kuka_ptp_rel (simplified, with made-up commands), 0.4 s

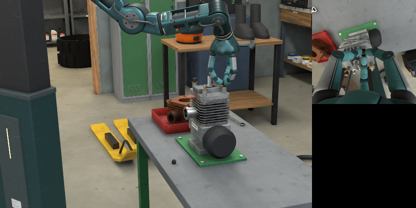R joints 66 43 58 37 -87 111, 359 -470 260, -1 0 -100, -100 -9 0, 9, tips 0 -14 150, 11 6 150, -11 6 150. Torso joints 828. Base. Camera -1030 -1164 664, 78 55 -30, 57 -82 -3

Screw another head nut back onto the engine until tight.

PTP_REL {A1 -4.37, A2 -7.39, A3 14.13, A4 -23.49, A5 14.39, A6 45.95}
GRIP(8.0)
SET_thumb({thumb_x 0.0, thumb_y -7.3, thumb_z 3.0})
SET_index({index_x 10.4, index_y 6.1, index_z 5.7})
SET_middle({middle_x -11.1, middle_y 5.9, middle_z 6.3})
